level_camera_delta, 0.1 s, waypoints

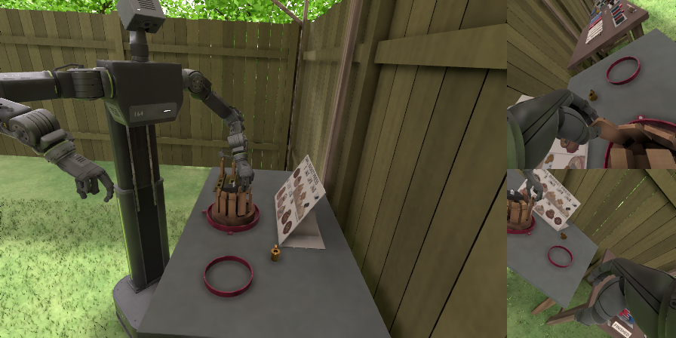R -386 346 590, 1 100 0, 100 -1 -6, 50, tips 13 8 105, 20 70 105, 5 71 105, -8 33 55, -17 32 50. L -21 521 1009, 0 100 0, -46 0 89, 5, tips 12 -30 104, 20 -48 105, 5 -47 105, -8 -35 49, -18 -35 45. Base. Camera 715, 2 39 92, 100 -5 0

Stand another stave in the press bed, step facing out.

R500500499500498500501t500500500i500500500m501500500r500500500l499500499 L499503503500499500495t500494498i500502500m500503499r500501501l500500500 B500500500
